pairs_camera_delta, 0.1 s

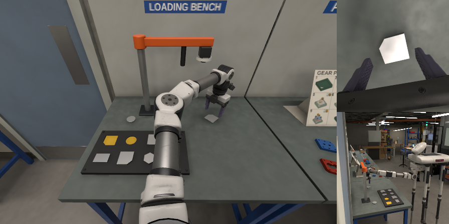R 253 -5 764, -2 77 63, 64 50 -59, 78. Base. Head 0 39. Camera 1397, 0 -78 -63

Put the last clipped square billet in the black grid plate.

position x=+0 y=+2 z=+1 rotation rx=+0.1 ry=+0.1 rz=+0.0 | base forward=+0 left=+0 turn_left=+0.0 | head pan=+0.1 tilt=-0.1
